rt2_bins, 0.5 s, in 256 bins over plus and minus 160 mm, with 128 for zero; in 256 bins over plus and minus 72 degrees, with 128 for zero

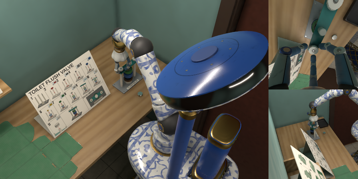R 529 -241 168, 0 0 -100, -96 29 0, 37, tips 0 -27 147, 23 13 146, -23 14 147. Base. Camera -244 680 1472, 37 -50 -78, -80 -59 0

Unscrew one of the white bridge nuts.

0 128 128 128 128 128 133 215 128 134 128 123 126 129 133 124 128 128 128 128
